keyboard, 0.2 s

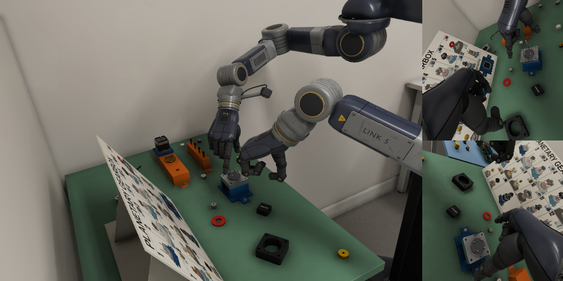R 13 497 806, 1 100 -2, -34 -1 -94, 72, tips 15 -12 123, 16 106 124, 6 43 74, -10 41 66, -22 39 59. L 74 436 616, 0 100 0, 87 0 -49, 17, tips 17 -24 106, 17 -70 107, 6 -43 75, -10 -40 66, -21 -39 59. Base. Camera 607, -4 47 88, 100 9 0

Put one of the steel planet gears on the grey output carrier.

R> a5 r4 w3 e1 x7 thumb 0 6 2 index 1 -9 2
